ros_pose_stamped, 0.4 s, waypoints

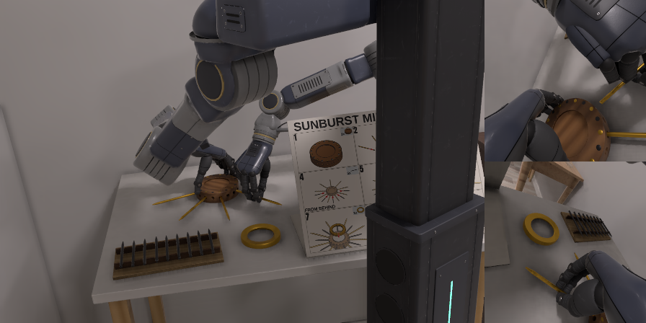R 432 -30 831, 0 0 -100, -31 95 0, 1, tips 14 39 124, 23 56 125, 6 55 126, -10 43 56, -22 42 51. L 573 11 831, 0 0 -100, -14 99 0, 96, tips 15 19 120, 21 -110 122, 4 -109 124, -12 -103 121, -28 -102 104. Base. Camera -626 634 1479, 79 -47 -40, -54 -84 -9
right_pose: {position: {x: 0.4317, y: -0.0301, z: 0.8306}, orientation: {x: -0.155, y: 0.988, z: 0.002, w: 0.001}}
right_gripper: {position: 0.0012}
right_thumb: {thumb_x: 0.0141, thumb_y: 0.0392, thumb_z: 0.1243}
right_index: {index_x: 0.0234, index_y: 0.0556, index_z: 0.1251}
right_middle: {middle_x: 0.0062, middle_y: 0.0551, middle_z: 0.1257}
right_ring: {ring_x: -0.0103, ring_y: 0.0430, ring_z: 0.0556}
right_little: {little_x: -0.0220, little_y: 0.0420, little_z: 0.0509}
left_pose: {position: {x: 0.5733, y: 0.0112, z: 0.8307}, orientation: {x: 0.071, y: -0.997, z: 0.001, w: 0.000}}
left_gripper: {position: 0.0960}
left_thumb: {thumb_x: 0.0152, thumb_y: 0.0186, thumb_z: 0.1197}
left_index: {index_x: 0.0211, index_y: -0.1104, index_z: 0.1223}
left_middle: {middle_x: 0.0042, middle_y: -0.1093, middle_z: 0.1239}
left_ring: {ring_x: -0.0125, ring_y: -0.1034, ring_z: 0.1215}
left_little: {little_x: -0.0280, little_y: -0.1017, little_z: 0.1037}
base: {forward: 0.0000, left: 0.0000, turn_left: 0.000}

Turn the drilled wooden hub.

right_pose: {position: {x: 0.4341, y: -0.0315, z: 0.8280}, orientation: {x: -0.160, y: 0.987, z: 0.002, w: -0.001}}
right_gripper: {position: 0.0000}
right_thumb: {thumb_x: 0.0153, thumb_y: 0.0527, thumb_z: 0.1195}
right_index: {index_x: 0.0223, index_y: 0.0502, index_z: 0.1234}
right_middle: {middle_x: 0.0057, middle_y: 0.0474, middle_z: 0.1222}
right_ring: {ring_x: -0.0101, ring_y: 0.0424, ring_z: 0.0558}
right_little: {little_x: -0.0214, little_y: 0.0411, little_z: 0.0514}
left_pose: {position: {x: 0.5735, y: 0.0116, z: 0.8296}, orientation: {x: 0.071, y: -0.997, z: 0.000, w: 0.000}}
left_thumb: {thumb_x: 0.0117, thumb_y: 0.0091, thumb_z: 0.1217}
left_index: {index_x: 0.0202, index_y: -0.0975, index_z: 0.1260}
left_middle: {middle_x: 0.0052, middle_y: -0.1021, middle_z: 0.1251}
left_ring: {ring_x: -0.0118, ring_y: -0.0999, ring_z: 0.1220}
left_little: {little_x: -0.0280, little_y: -0.1020, little_z: 0.1040}
base: {forward: -0.0001, left: 0.0001, turn_left: 0.000}
